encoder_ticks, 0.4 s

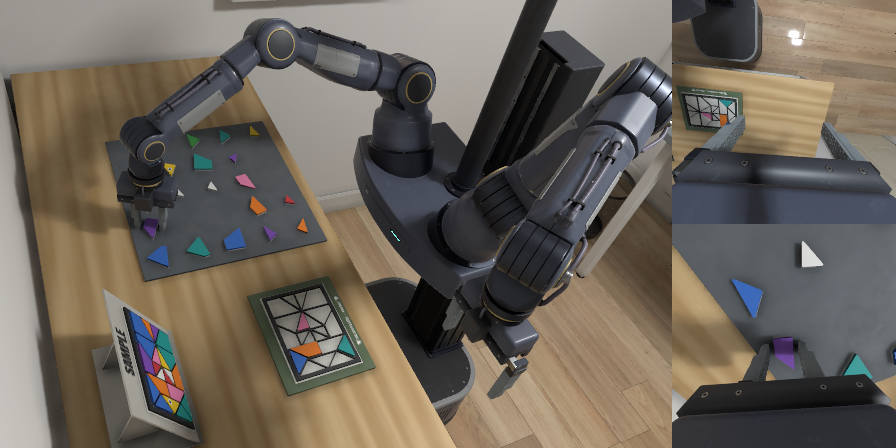R joints 0 71 9 48 -31 66 -47, 656 -158 22, 0 0 -100, -90 44 0, 40. L joints 10 1 -22 95 -17 74 -28, 330 461 273, 0 0 -100, 0 100 0, 110. Torso joints 534. Base. Camera 824 749 1000, -40 -57 -71, -89 42 16
2051,2851,2148,2590,1695,2802,1512,40,2158,2055,1797,3132,1850,2890,1725,110,534,0,0,2048

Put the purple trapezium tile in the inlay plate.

2050,2853,2148,2587,1695,2804,1507,16,2158,2055,1797,3132,1850,2890,1725,110,534,0,0,2048
